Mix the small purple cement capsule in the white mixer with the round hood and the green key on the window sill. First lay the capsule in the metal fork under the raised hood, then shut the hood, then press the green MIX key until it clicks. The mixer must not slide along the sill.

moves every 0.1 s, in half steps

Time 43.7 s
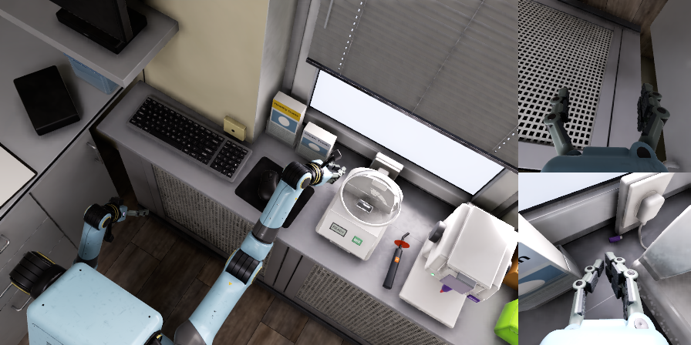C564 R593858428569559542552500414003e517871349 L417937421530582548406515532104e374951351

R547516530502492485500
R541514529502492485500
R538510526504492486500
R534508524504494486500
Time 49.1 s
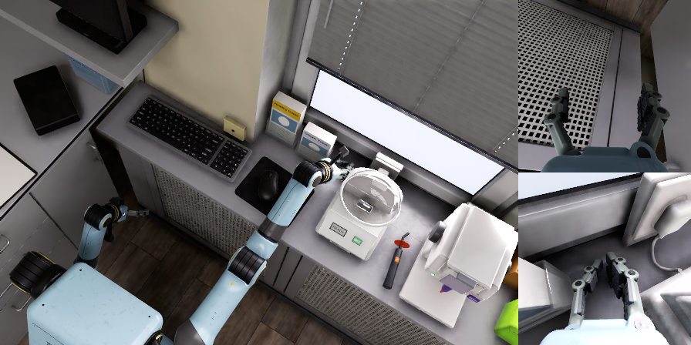C564 R600864434568558545557496418006e520862348 L417937421530583548406515532104e374951351

R470496476494504513500
R470500476494504510500
R468502480494502510500
R465502480492500512500
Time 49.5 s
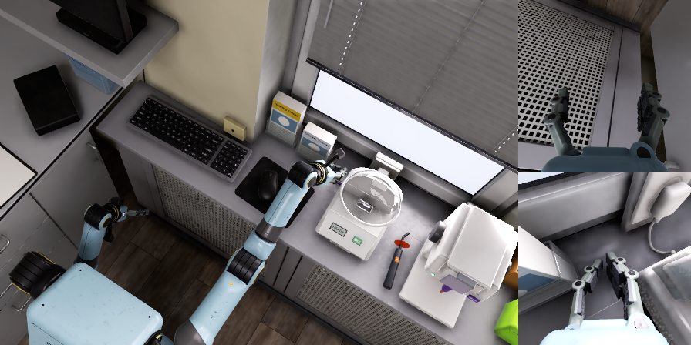C564 R593864429564565541556497417006e519867348 L417937421530582548406515532104e374951351

R460502481491502513500
R456504484491504513500
R456502491492504512500
R459500493494504510500
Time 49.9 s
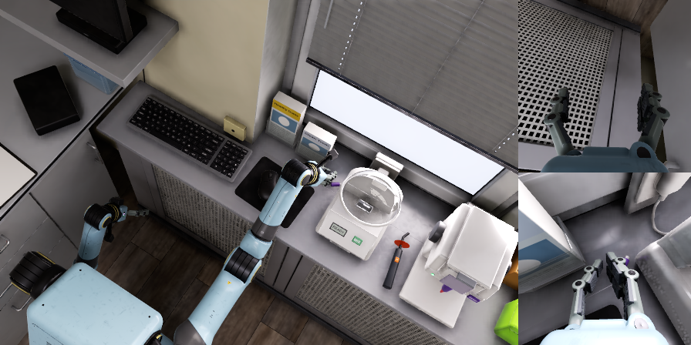C564 R585865427559573536555497416006e517869350 L417937421529582548406515532104e374951351

R463496495495506508500
R468498498496506507500
R480492501
R493486500
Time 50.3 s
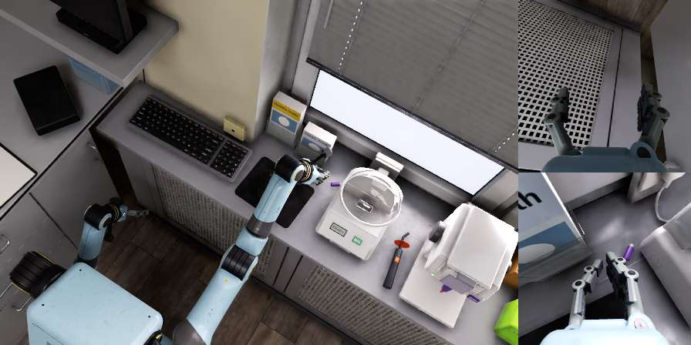C564 R579864427557575533552498415006e514867351 L417937421530582548406515532104e374951351

R499476497
R499474497
R500480500
R500492500
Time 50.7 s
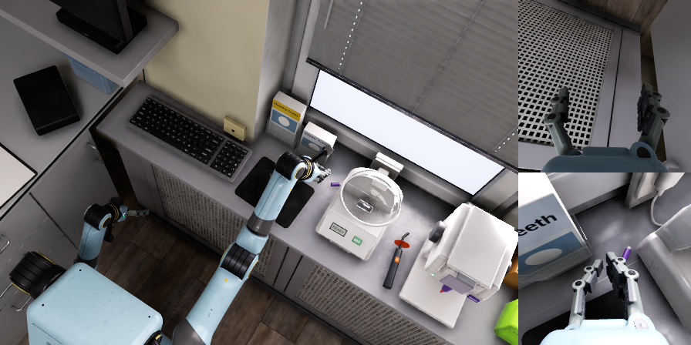C564 R579860427557576533552497415006e514863351 L417937421530582548406515532104e374951351

hold
hold
hold
R503498499510510504500
R507494500521520508500
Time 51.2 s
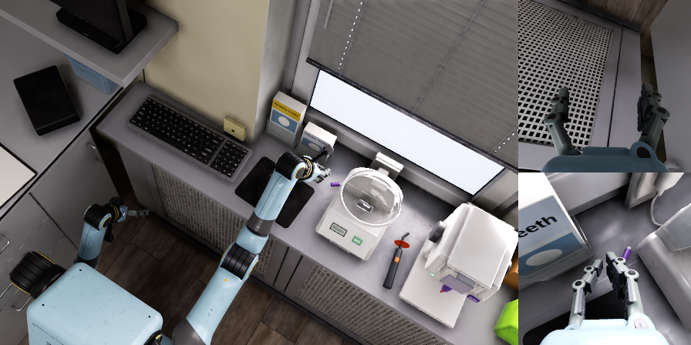C564 R579860427557575533550500414006e514863351 L417937421530582548406515532104e374951351

R512492500532530513500
R513488499538538515500
R514488500542542515500
R514488500544542516500
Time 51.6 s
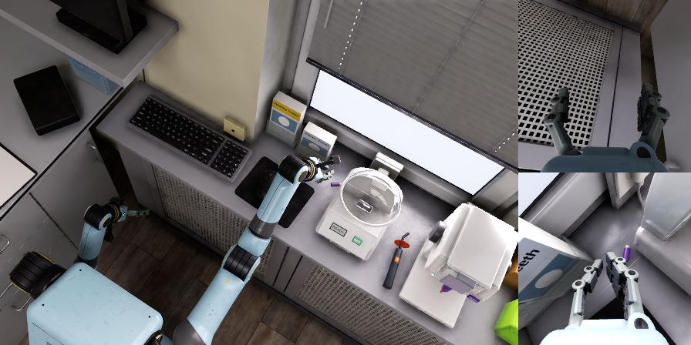C564 R582858427558572538526527407006e516865350 L417937421530582548406515532104e374951351

R517488499544542516500
R517488499544542516500
R517488499544542516500
R517490499543542518540
